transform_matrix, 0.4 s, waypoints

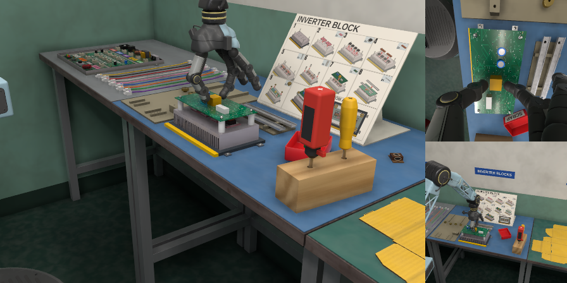R 629 -266 109, 0 0 -100, 99 -10 0, 32, tips 0 -29 176, 30 116 164, 0 26 178, -30 114 165. Base. Camera -87 -1140 457, 58 71 -40, 78 -63 0
matrix: 0.100 0.995 0.005 0.629 0.995 -0.100 -0.003 -0.266 -0.002 0.005 -1.000 0.109; gripper: 0.032; thumb: 0.000 -0.029 0.176; index: 0.030 0.116 0.164; middle: 0.000 0.026 0.178; ring: -0.030 0.114 0.165
base: 0.000 0.000 0.000

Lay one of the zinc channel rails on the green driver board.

matrix: 0.100 0.995 0.004 0.629 0.995 -0.100 -0.002 -0.266 -0.002 0.004 -1.000 0.130; index: 0.030 0.125 0.157; ring: -0.030 0.124 0.157
